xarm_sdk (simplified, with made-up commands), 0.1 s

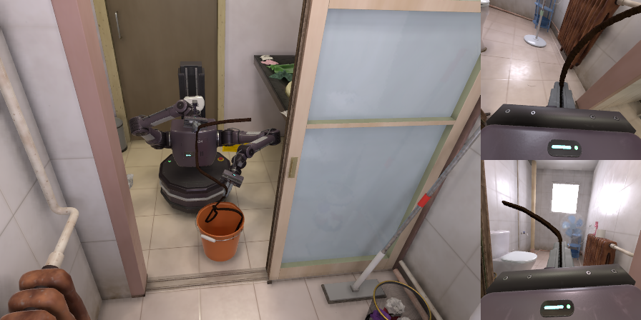R 585 26 887, 97 11 22, 7 -98 17, 4. L 629 153 529, 84 -42 -36, -33 -90 29, 4. Camera 1818 22 1556, -82 13 -56, 13 99 4
right.set_servo_cartesian([584.5, 26.3, 887.2, 38.7, -74.0, 146.7])
right.set_gripper_position(29)
left.set_servo_cartesian([628.5, 152.7, 529.2, 140.9, -62.7, 15.9])
left.set_gripper_position(29)

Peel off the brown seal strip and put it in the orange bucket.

right.set_servo_cartesian([581.7, 17.1, 868.4, 38.9, -74.0, 146.2])
right.set_gripper_position(3)
left.set_servo_cartesian([622.8, 140.3, 510.4, 146.1, -63.4, 9.3])
left.set_gripper_position(3)
